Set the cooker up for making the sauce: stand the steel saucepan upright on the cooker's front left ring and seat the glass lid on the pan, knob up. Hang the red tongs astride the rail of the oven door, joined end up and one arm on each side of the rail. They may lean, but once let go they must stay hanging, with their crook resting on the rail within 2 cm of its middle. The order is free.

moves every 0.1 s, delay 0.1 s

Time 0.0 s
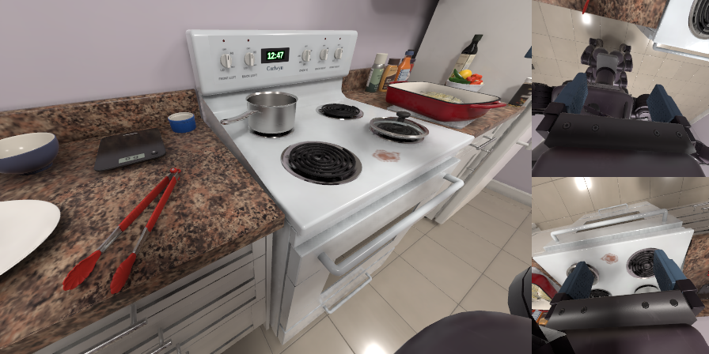C538 R589506319500600500413500450094e640497260 L486489283499600500586501551094e407468258

hold
L497505502500501500500
L492513505500503500500
L485524509500506500500
L479532513500508500497
L475539515500509500500
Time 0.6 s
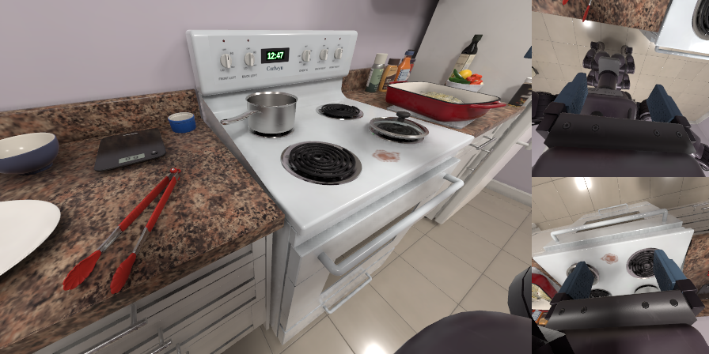C538 R589506319500600500413500450094e640497260 L481496286499600500589501545091e404472259

L473542516500510500500
L472544516500510500500
L472544517500510500497e477531498
L472544517500511500500e478530496
L472544517500511500500
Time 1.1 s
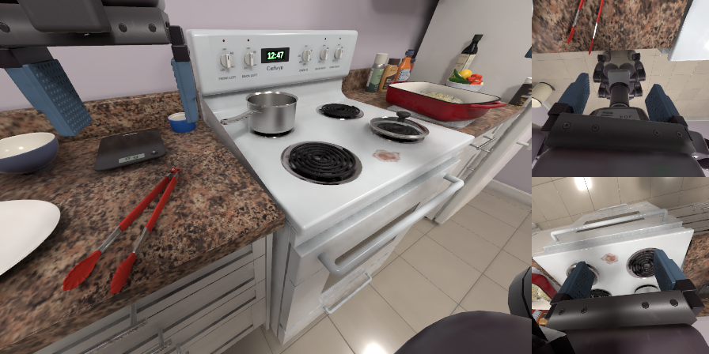C538 R589506319500600500413500450094e640497260 L467519295500600500596500528088e391489260

L472544516500510500500
L472544517500510500500
L472544517500510500500
L473544516500510500497
L473542516501510500500e487524492
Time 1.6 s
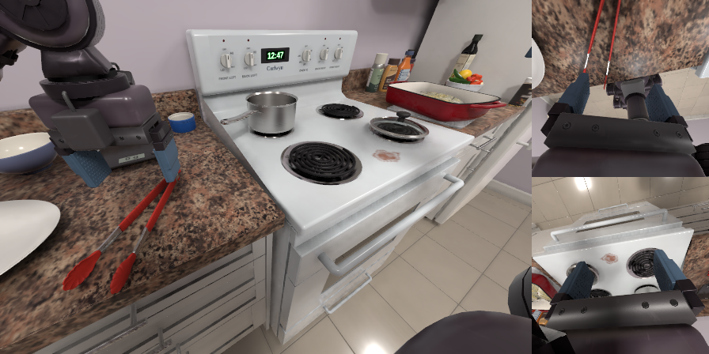C538 R589506319500600500413500450094e640497260 L452542304500600499600500509088e381506257

L474541515501510500500e489521492
L478534513500508500500
L484525510500506501500
L490515506501504501500
hold
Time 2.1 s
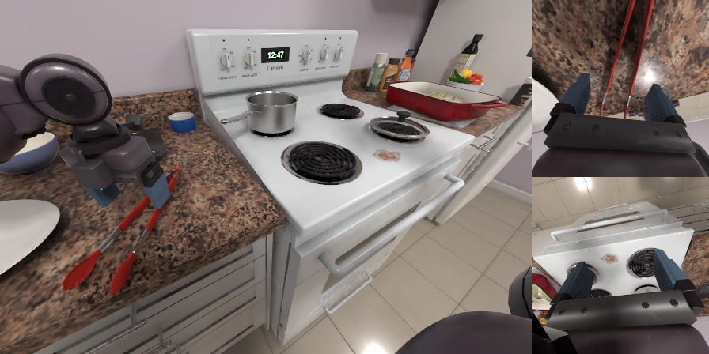C538 R590505319500600500413500450094e640497260 L441559311500600500600500494085e376517254

L499501500500500500500
hold
L501500500500500500496
L503502500
L506506500500499500492
L506512500
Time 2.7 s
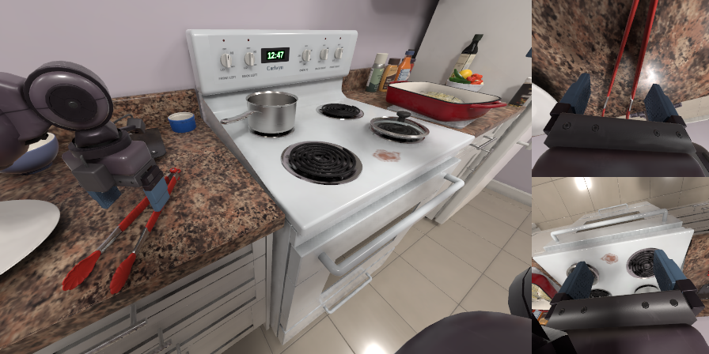C538 R590505319500600500413500450094e640497260 L441561311500600500600500493085e376518254

L503519500500500500497
L501520500
L501516500
L500510500
L500505500
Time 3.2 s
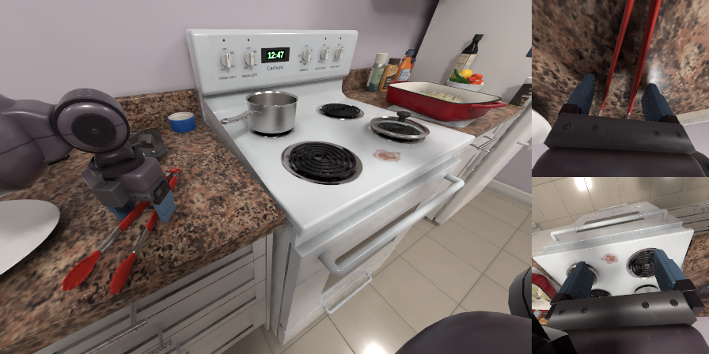C538 R590505319500600500413500450094e640497260 L443568311500600500600500493074e377523255

hold
L500499500500500500460
L500500500500500500460
L500500500500500500460
hold
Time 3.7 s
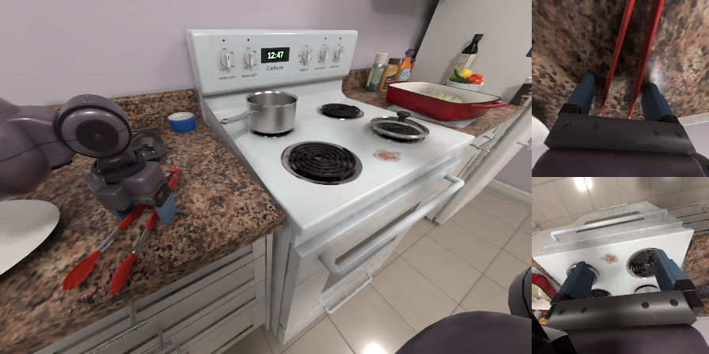C538 R590505319500600500413500450094e640497260 L443570311500600500600500493074e376524255

hold
L500500500
hold
L500500500500500500460
L500500500500500500460
L500500500500500500490
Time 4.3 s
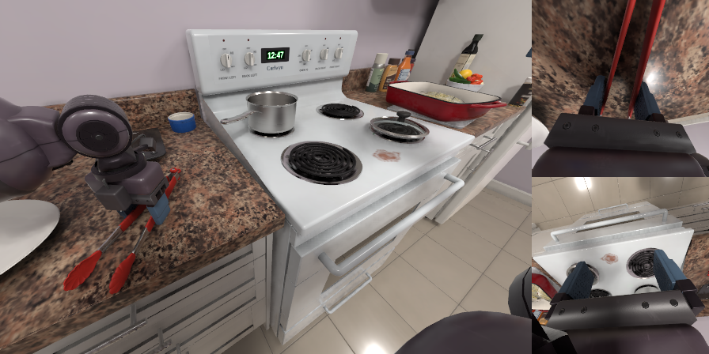C538 R590506319500600500413500450094e640497260 L443570311500600500600500493039e377524255

L500500500500500500490
L500500500500500500490
L500500500500500500490
L500500500500500500490
L500500500500500500490
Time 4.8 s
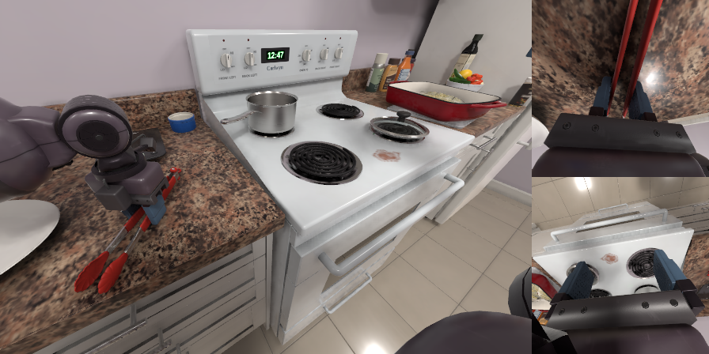C538 R590505319500600500413500450094e640497260 L443570311500600500600500493030e377524255

L500500500500500500490
L500500500500500500491
L500500500500500500490
L500500500500500500493
L500500500500500500494
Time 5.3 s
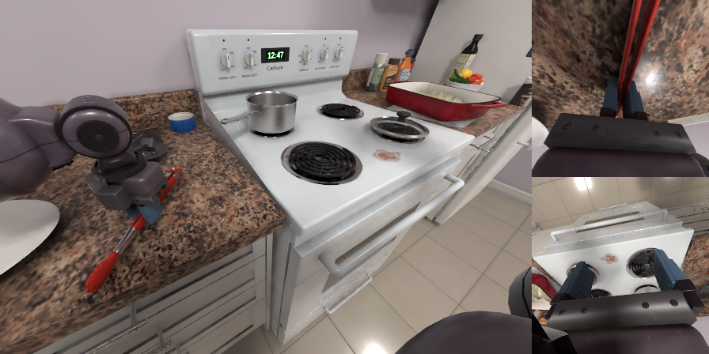C538 R590505319500600500413500450094e640497260 L443570311500600500600500493012e377524255

L500500500500500500494
L500500500500500500494
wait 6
R500499500 L500498500
R501493498501500500500e501490494 L500491500501500500500e502500496
R502484496502500501500e502473485 L500480499501500501500e507497492
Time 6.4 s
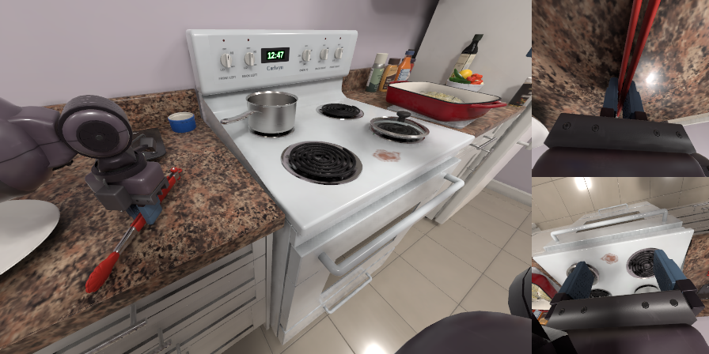C538 R590505319500600500413500450094e640497260 L443570311500600500600500493011e377524255

R503475494e502458480 L501470498502500501500e511491488
R503471495501500501500e500451482 L501467498e512488487
R500474500e500454489 L500474500e513488488
R498478502e501461495 L499480501e513487489
R499480501e503466498 L500481500e513487489
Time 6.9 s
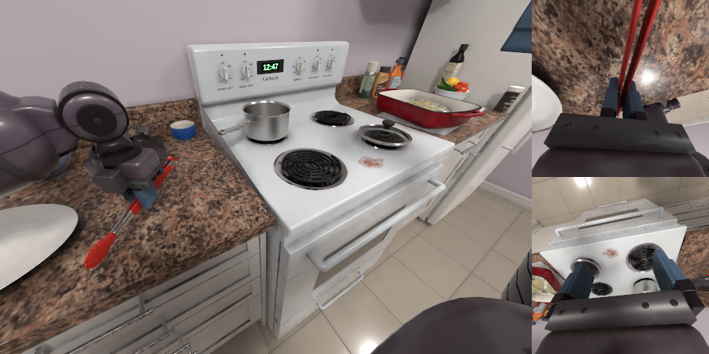C538 R586505326499600502413500450094e636489260 L438567319499600502600501493011e377531258

R500480501500500500500e503467499 L500481499e514488489
R499482503499500499500e502467502 L499485500499500500500e514491489
R497487505e502469504 L499492501e515495490
R497495505499500499500e501475504 L500499501498500499500e513503492
R498500503e499486502 L500503500e507507496
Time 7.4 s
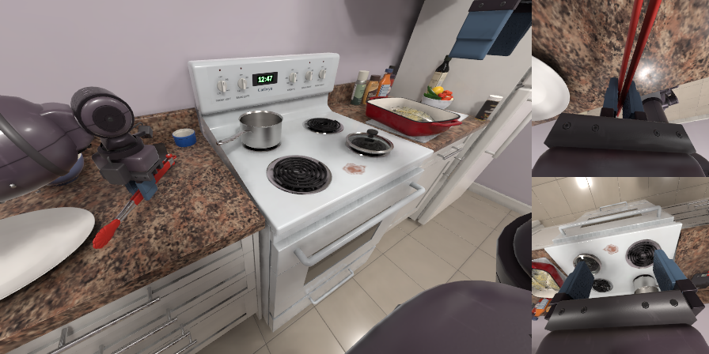C538 R579508336500600500413500450094e632484270 L432572329499600501600501493011e378538262

Re498496500
R499500502
hold
hold
R495501499499500502500 L507497498502501499500
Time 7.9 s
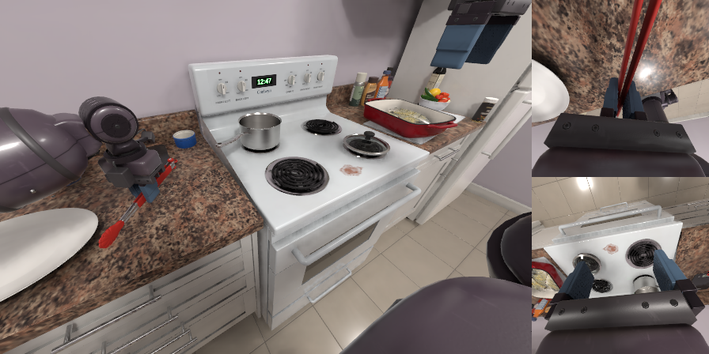C538 R578510339500600500413500450094e630483272 L431575331500600500600500493011e379543262

R484506501496498504492 L516498498504503497500
R472510500494497508500 L529494495508506495500
R461513499492496512487 L542490491512509494500
R453515499491495515500 L550489489515510492500
R448517500490494516491 L553490489516511491500
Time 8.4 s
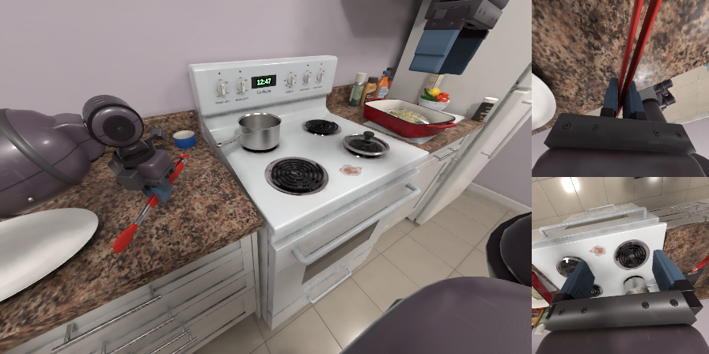C538 R567514339489599492416487448084e630485280 L443573329507599511599495485011e380545263

R446518501490494516500 L555489489516512491500
R446517500489494516494 L556487488516512491500
R447517499489494517500 L557487488516512491500
R447517500489494517495 L556488488516512491500
R448516500490494516500 L554489488516512491500
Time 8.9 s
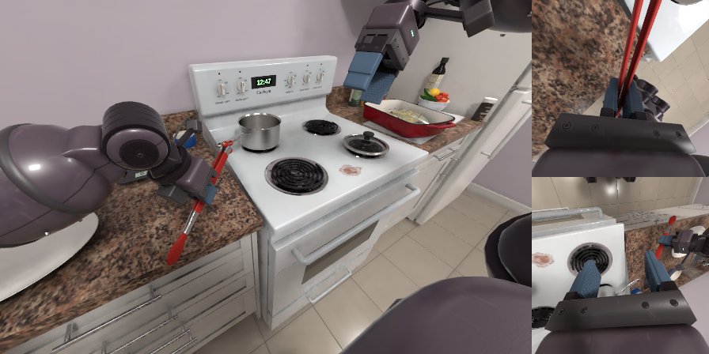C538 R542522339466590473429457445069e625494302 L469568323525591534593488464011e386551267

R450515500490495516500 L552489488515511492500
R458513500492496513500 L544490489513509493500
R469510500494497510500 L533492492510507494500
R482506500497498506500 L519495495506504496500
R493502500499499503497 L508498498502502499500
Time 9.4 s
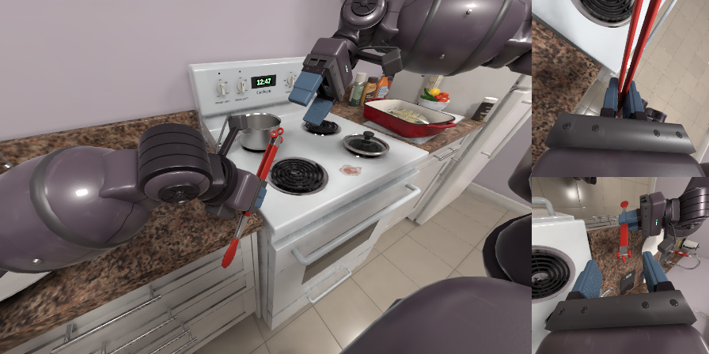C538 R517530339448573455448431449064e617506321 L495562316545574549582487444011e396557272

hold
hold
hold
hold
R500500500 L499499500
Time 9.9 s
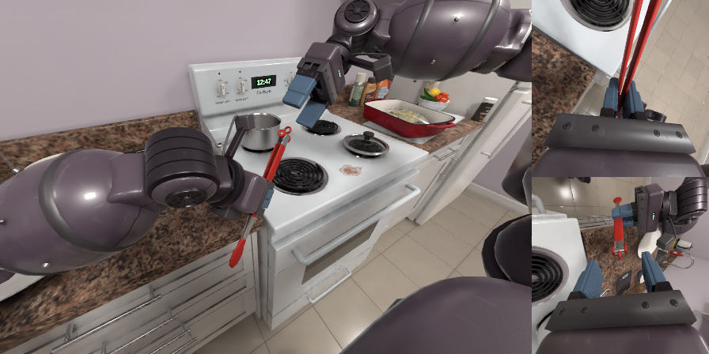C538 R514531339446570452452428450061e616508322 L499562316548572550580488441011e397558273

hold
hold
hold
R495506495500500500496
R489514490500500500491
R485520486499500500500
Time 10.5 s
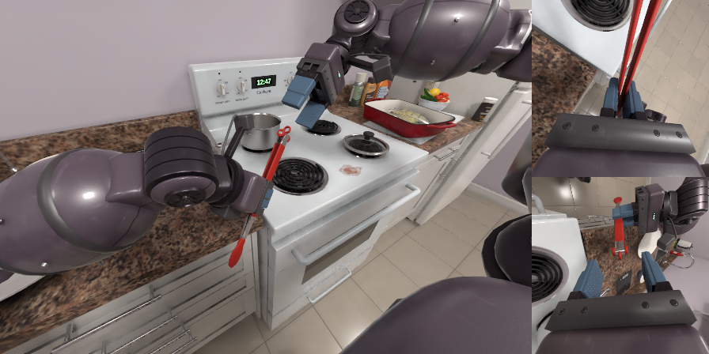C538 R513532338446570453452428450061e616508322 L498561316548572550580488441011e397558273

R484522485499500500487
R486520485
R488516488500500501500
R493509493
hold
